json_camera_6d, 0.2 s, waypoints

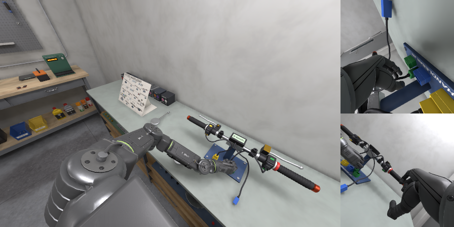R 386 398 352, 31 23 92, 37 -92 11, 31, tips 12 9 91, 13 69 91, 5 36 62, -8 34 55, -18 32 50. L 333 273 637, 65 -21 73, -73 -44 52, 15, tips 13 -26 105, 20 -53 106, 5 -54 106, -8 -34 56, -18 -33 50. Base. Head 43 40. Camera 691, 0 -77 -64
{"right": {"position": [0.386, 0.398, 0.352], "rotation": [-0.877, -0.310, 0.367, 0.371, -0.922, 0.107], "gripper": 0.031, "thumb": [0.012, 0.009, 0.091], "index": [0.013, 0.069, 0.091], "middle": [0.005, 0.036, 0.062], "ring": [-0.008, 0.034, 0.055], "little": [-0.018, 0.032, 0.050]}, "left": {"position": [0.333, 0.273, 0.637], "rotation": [-0.210, 0.876, 0.435, -0.734, -0.435, 0.521], "gripper": 0.015, "thumb": [0.013, -0.026, 0.105], "index": [0.020, -0.053, 0.106], "middle": [0.005, -0.054, 0.106], "ring": [-0.008, -0.034, 0.056], "little": [-0.018, -0.033, 0.050]}, "base": [0.000, 0.000, 0.000], "head": [0.758, 0.695]}

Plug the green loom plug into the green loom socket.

{"right": {"position": [0.386, 0.398, 0.352], "rotation": [-0.877, -0.310, 0.368, 0.371, -0.923, 0.107], "gripper": 0.031, "thumb": [0.013, 0.009, 0.091], "index": [0.013, 0.070, 0.091], "middle": [0.005, 0.036, 0.062], "ring": [-0.008, 0.034, 0.055], "little": [-0.018, 0.032, 0.049]}, "left": {"position": [0.332, 0.273, 0.638], "rotation": [-0.210, 0.876, 0.435, -0.734, -0.435, 0.521], "gripper": 0.000, "thumb": [0.013, -0.033, 0.104], "index": [0.020, -0.042, 0.105], "middle": [0.005, -0.044, 0.105], "ring": [-0.008, -0.034, 0.056], "little": [-0.018, -0.033, 0.050]}, "base": [0.000, 0.000, 0.001], "head": [0.758, 0.695]}
